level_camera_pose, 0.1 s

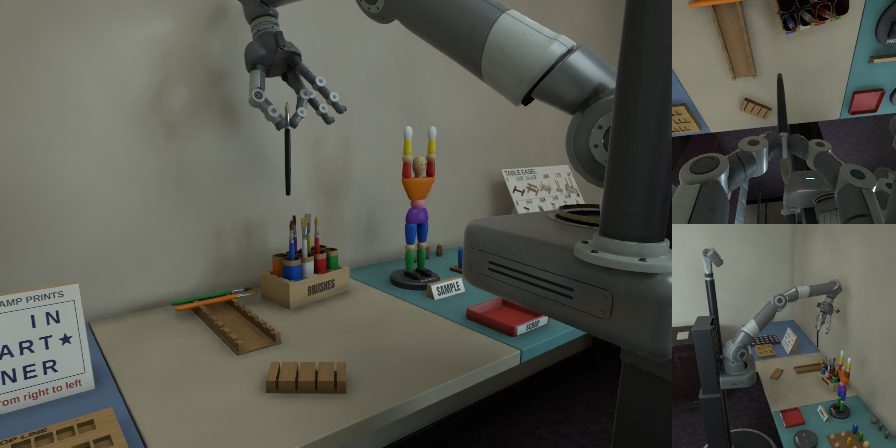R -101 -20 985, 24 93 -29, 89 -8 46, 6, tips 0 -16 176, 30 110 168, 0 13 178, -30 110 169. Base. Camera 403, 0 20 98, 100 0 0
R475495496524593471589492546006t500500500i500500500m500500500r500500500 B500500500

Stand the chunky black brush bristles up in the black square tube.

R482494505516592464598491520000t500504499m500494498
